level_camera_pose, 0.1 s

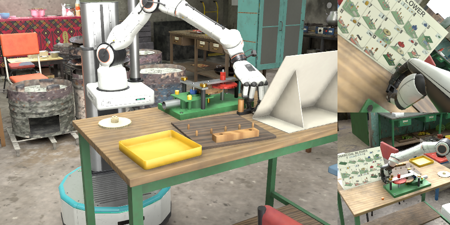R 342 443 1490, -1 100 0, 49 0 -87, 24, tips 22 42 177, 33 88 178, 7 87 178, -15 61 79, -32 59 72. Base. Camera 440, 0 29 96, 100 1 0
R586611622499600500549500413024t500500500i500500500m500500500r500500500l500500500 B500500500

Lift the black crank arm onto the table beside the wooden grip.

R585611623499600500549500413026t500499500i500502500m500501500l501500501
